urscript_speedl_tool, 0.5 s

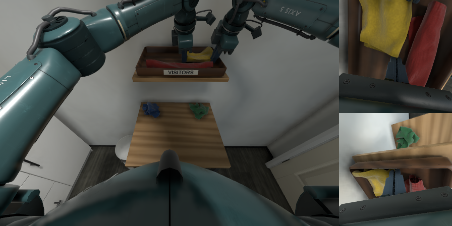R 189 206 499, -8 93 36, 0 36 -93, 2. L 63 204 499, 10 93 36, 0 36 -93, 2. Base. Head 0 48. Camera 595, 0 74 67, 100 0 0

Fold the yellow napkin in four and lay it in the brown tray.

speedl(in_tool([0.002, 0.026, -0.006, -0.10, 0.00, 0.01]), a=5) # right
rq_move(248) # right
speedl(in_tool([0.005, 0.011, -0.007, -0.10, 0.00, -0.01]), a=5) # left
rq_move(248) # left
set_base([0.000, 0.000, 0.000])
set_head([0.00, 0.00])
